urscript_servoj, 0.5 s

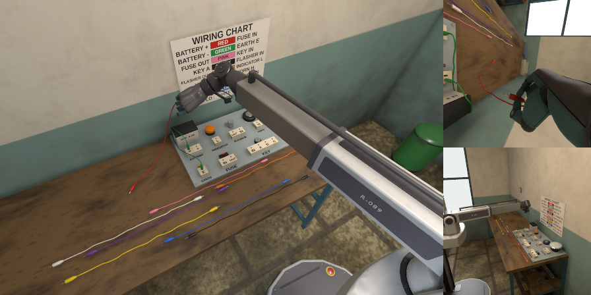R joints -13 91 291 56 -70 -138, 856 349 276, 63 43 -65, -56 83 0, 0, tips 16 37 104, 19 58 104, 7 32 70, -8 29 64, -17 31 56. Torso joints 701. Base. Camera 158 450 841, 61 -23 -76, -39 -92 -3
servoj([-0.2302, 1.5931, 0.291, 0.9786, -1.2221, -2.4165])
rq_move(255)
set_thumb([0.016, 0.037, 0.104])
set_index([0.019, 0.058, 0.104])
set_middle([0.007, 0.032, 0.070])
set_ring([-0.008, 0.029, 0.064])
set_little([-0.017, 0.031, 0.056])
set_torso([0.701])
set_base([0.000, 0.000, 0.0000])

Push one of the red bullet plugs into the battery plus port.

servoj([-0.2018, 1.5391, 0.308, 0.9987, -1.2287, -2.4891])
set_thumb([0.016, 0.041, 0.102])
set_index([0.021, 0.052, 0.100])
set_ring([-0.008, 0.029, 0.063])
set_little([-0.016, 0.031, 0.057])
